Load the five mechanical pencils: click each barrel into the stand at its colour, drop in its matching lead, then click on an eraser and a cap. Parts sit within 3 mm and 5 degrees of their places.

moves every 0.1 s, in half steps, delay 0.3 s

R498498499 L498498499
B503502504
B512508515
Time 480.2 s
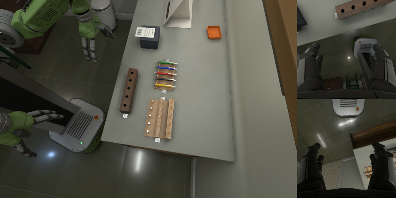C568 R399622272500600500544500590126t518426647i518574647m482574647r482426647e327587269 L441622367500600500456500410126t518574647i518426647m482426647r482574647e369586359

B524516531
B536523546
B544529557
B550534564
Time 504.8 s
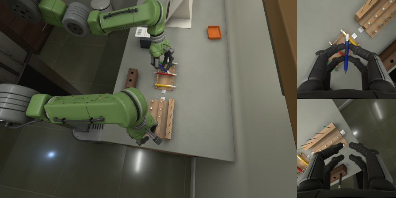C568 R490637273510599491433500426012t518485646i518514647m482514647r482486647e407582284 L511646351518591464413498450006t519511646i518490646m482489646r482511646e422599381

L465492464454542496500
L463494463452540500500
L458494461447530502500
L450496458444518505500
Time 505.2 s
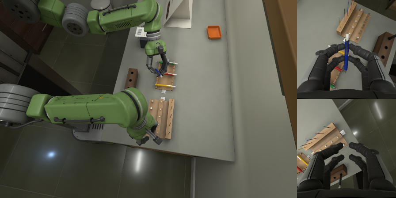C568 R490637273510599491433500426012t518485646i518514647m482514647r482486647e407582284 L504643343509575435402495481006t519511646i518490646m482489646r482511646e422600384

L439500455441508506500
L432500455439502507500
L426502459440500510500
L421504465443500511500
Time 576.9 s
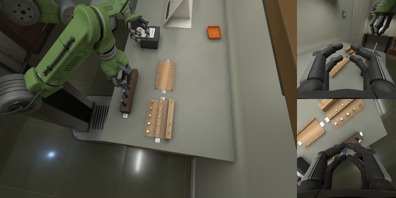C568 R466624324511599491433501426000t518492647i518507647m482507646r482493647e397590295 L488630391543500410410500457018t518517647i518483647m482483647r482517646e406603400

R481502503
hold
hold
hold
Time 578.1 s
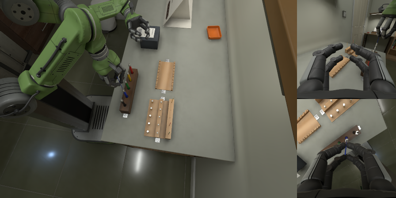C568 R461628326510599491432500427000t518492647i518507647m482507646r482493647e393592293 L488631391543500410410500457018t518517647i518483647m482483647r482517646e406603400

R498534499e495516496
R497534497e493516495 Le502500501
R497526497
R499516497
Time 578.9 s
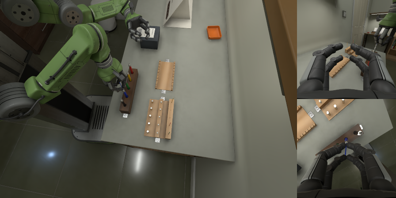C568 R461638326510599490432500426000t518492647i518507647m482507646r482493647e392597292 L488631391543500410410499457018t518517647i518483647m482483647r482517646e406603400

R502486496t501500500i500499500m500499500r500501500
R520484484t500499500i500501500m500501500r500499500
R541484469t500498500i500502500m500502500r500498500
R564486451t500497500i500503500m500503500r500497500
R578492433t500495500i500506500m500506500r500494500
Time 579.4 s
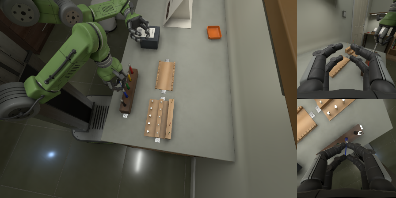C568 R461636325510599490432500426000t519492647i518508647m482507647r482493647e393596292 L488631391543500410410500457018t518517647i518483647m482483647r482517646e406603400

R582498422
R581502419
R578506417
R578510417
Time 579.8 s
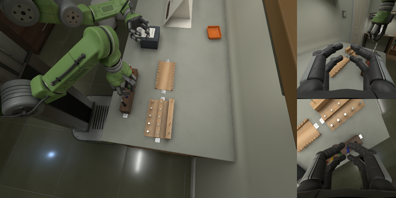C568 R475634315510599491432500426008t519488647i518512647m482511647r482489647e402594293 L488631391543500410410499457018t518517647i518483647m482483647r482517646e406603400

R578514417
R578518417
R575526419
R572536421
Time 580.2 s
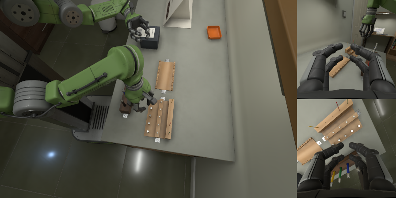C568 R492636298509599491432499426012t519486647i518514647m482514647r482486647e414593291 L488631391543500410410500457018t518517647i518483647m482483647r482517646e406603400

R558550433
R543560449
R522564472
R506558490
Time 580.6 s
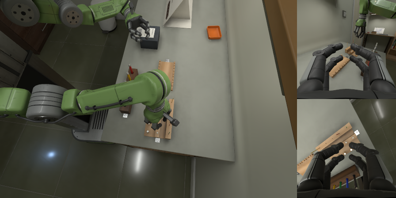C568 R507642282509599491432499426012t519486647i518514647m482514647r482486647e426592286 L488631391543500410410499457018t518517647i518483647m482483647r482517646e406603400

R498554499
R497550501
R497542501
R496530500
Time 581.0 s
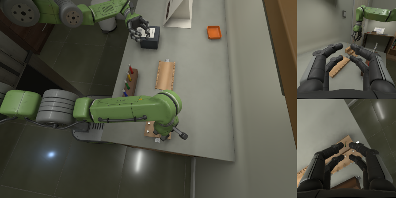C568 R512654277509599491432499426012t519486647i518514647m482514647r482486647e429595285 L488631390543500410410500457018t518517647i518483647m482483647r482517646e406603400

R498516499
hold
L498498499
hold
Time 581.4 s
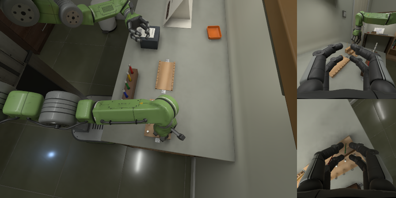C568 R512662277510599490433500426012t519486647i518514647m482514647r482486647e428597285 L488631391543500410410500457018t518517647i518483647m482483647r482517646e406603400

hold
Rt500504500i500496500m500497500r500503500
Rt500506500i500494500m500495500r500505500
Rt500506500m500495500r500505500
R497498501t500506500i500494500m500494500r500506500
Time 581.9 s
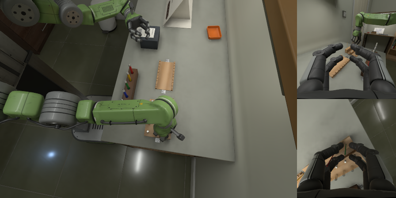C568 R512663277510599490433500426012t519486647i518514647m482514647r482486647e428597285 L488631391543500410410500457018t518517647i518483647m482483647r482517646e406603400

Rt500505500i500494500m500494500r500506500
Rt500502499i500497499m500498499r500502499
hold
hold
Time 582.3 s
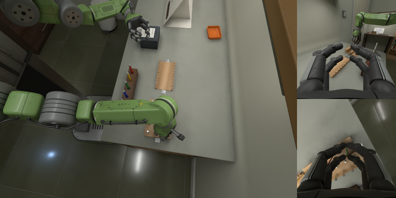C568 R512663277510599490433500426000t519493647i518508647m482508647r482492647e428597285 L488631391543500410410500457018t518517647i518483647m482483647r482517646e406603400

hold
Ri500498499
hold
hold
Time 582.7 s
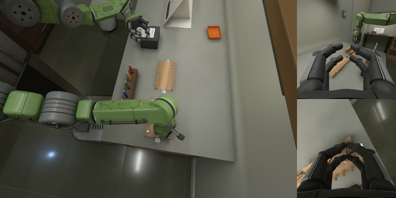C568 R512663277510599491433500426000t519493647i518508647m482507646r482493646e428597285 L488631391543500410410500457018t518517647i518483647m482483647r482517646e406603400

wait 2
R498496499
R498490499
R496480498
R496472498
R498466499
R498460499
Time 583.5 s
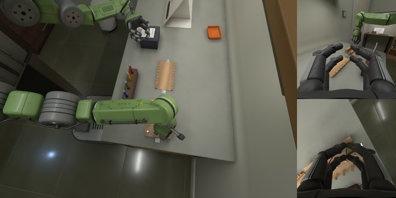C568 R512661278510599491433500426000t519493647i518508647m482507646r482493646e428597285 L488631391543500410410500457018t518517647i518483647m482483647r482517646e406603400

R498450499
R499442497
R498436499
R495434502
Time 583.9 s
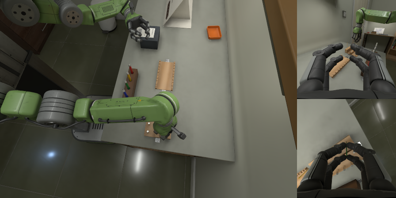C568 R512653277510599490433500426000t519493647i518508647m482507646r482493646e428595285 L488631391543500410410500457018t518517647i518483647m482483647r482517646e406603400

R483432519
R470432542
R454442563
R444454578
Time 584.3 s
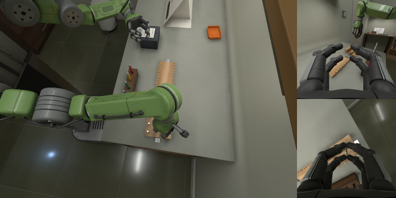C568 R511640279511599491432500426000t519493647i518508647m482507646r482493646e428591285 L488631390543500410410500457018t518517647i518483647m482483647r482517646e406603400

R436466586
R435474588
R435480588
R433484587
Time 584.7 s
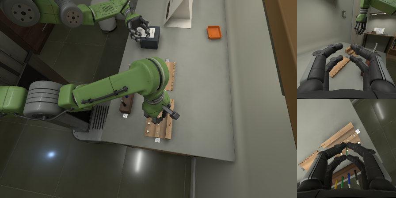C568 R500630294511599490433500426000t519493647i518508647m482507646r482493646e420589290 L488630391543500410410500457018t518517647i518483647m482483647r482517646e406603400

R432486586
R432488586
R430490586
R429492583
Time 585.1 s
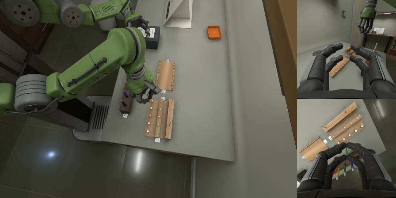C568 R487626312511599490433500426000t519493647i518508647m482507646r482493646e411589295 L488631391543500410410500457018t518517647i518483647m482483647r482517646e406603400

R432496576
R438498565
R446500551
R452502538
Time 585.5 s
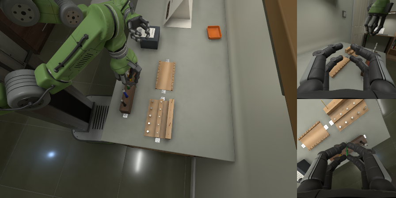C568 R474624329511599490433500426000t519493647i518508647m482507646r482493646e404589299 L488631391543500410410500457018t518517647i518483647m482483647r482517646e406603400

R461504527
R470504516
R482502506
hold
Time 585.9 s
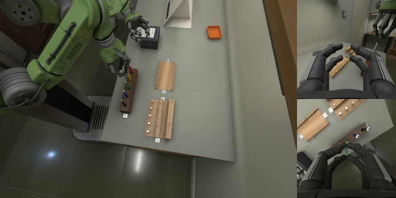C568 R464625337511599490432500426000t519493647i518508647m482507646r482493646e400589300 L488631391543500410410500457018t518517647i518483647m482483647r482517646e406603400

hold
hold
hold
R498504495
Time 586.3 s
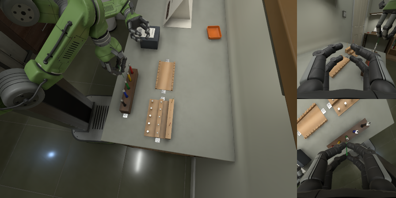C568 R462625338510599490432500426000t519493647i518508647m482507646r482493646e399589299 L488631391543500410410500457018t518517647i518483647m482483647r482517646e406603400

R499508491
R500514489
R499516493
R497518497
